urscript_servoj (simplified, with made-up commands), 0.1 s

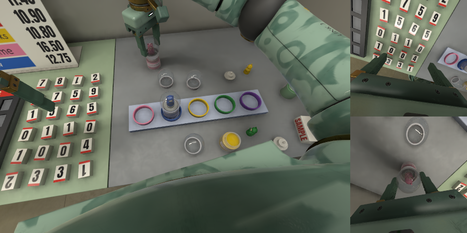R joints 99 12 -72 73 125 -129 -111, 599 -50 883, 0 0 -100, -60 80 0, 58. L joints 105 63 -63 134 161 -139 127, 389 254 963, 1 0 -100, 1 -100 0, 110. Torso joints 184. Base. Camera 195 -17 1192, 38 -11 -92, -29 -96 0
right: servoj([1.7263, 0.2039, -1.2623, 1.2783, 2.1786, -2.2570, -1.9389])
right: rq_move(121)
left: servoj([1.8302, 1.0940, -1.1037, 2.3350, 2.8051, -2.4222, 2.2219])
left: rq_move(0)
set_torso([0.184])
set_base([0.000, 0.000, 0.0000])

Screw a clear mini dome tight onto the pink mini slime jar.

right: servoj([1.7167, 0.2028, -1.2609, 1.2779, 2.1657, -2.2513, -1.9442])
right: rq_move(125)
set_base([0.000, 0.000, -0.0004])
